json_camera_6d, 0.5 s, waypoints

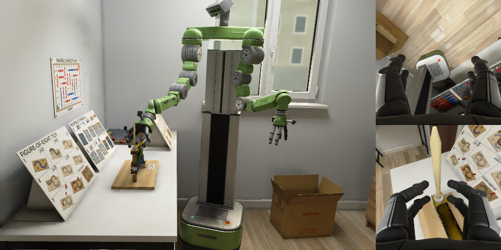R -252 87 1291, -32 72 -62, -93 -11 35, 36, tips 18 -26 147, 18 26 146, -18 27 147, -18 -26 147. L 539 90 1643, -4 97 22, -63 15 -76, 126, tips 18 74 147, 18 -74 147, -18 -74 147, -18 74 147. Base. Camera 1350, 4 -97 -22
{"right": {"position": [-0.252, 0.087, 1.291], "rotation": [-0.182, -0.684, -0.706, -0.930, -0.114, 0.350], "gripper": 0.036, "thumb": [0.018, -0.026, 0.147], "index": [0.018, 0.026, 0.146], "middle": [-0.018, 0.027, 0.147], "ring": [-0.018, -0.026, 0.147]}, "left": {"position": [0.539, 0.090, 1.643], "rotation": [0.777, 0.166, -0.607, -0.629, 0.150, -0.763], "gripper": 0.126, "thumb": [0.018, 0.074, 0.147], "index": [0.018, -0.074, 0.147], "middle": [-0.018, -0.074, 0.147], "ring": [-0.018, 0.074, 0.147]}, "base": [0.000, 0.000, 0.000]}

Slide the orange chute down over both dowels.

{"right": {"position": [-0.243, 0.073, 1.316], "rotation": [-0.180, -0.678, -0.713, -0.930, -0.120, 0.349], "gripper": 0.034, "thumb": [0.018, -0.025, 0.146], "index": [0.018, 0.025, 0.146], "middle": [-0.018, 0.025, 0.147], "ring": [-0.018, -0.025, 0.147]}, "left": {"position": [0.539, 0.090, 1.643], "rotation": [0.777, 0.165, -0.608, -0.629, 0.150, -0.763], "gripper": 0.126, "thumb": [0.018, 0.074, 0.147], "index": [0.018, -0.074, 0.147], "middle": [-0.018, -0.074, 0.147], "ring": [-0.018, 0.074, 0.147]}, "base": [0.000, 0.000, 0.000]}
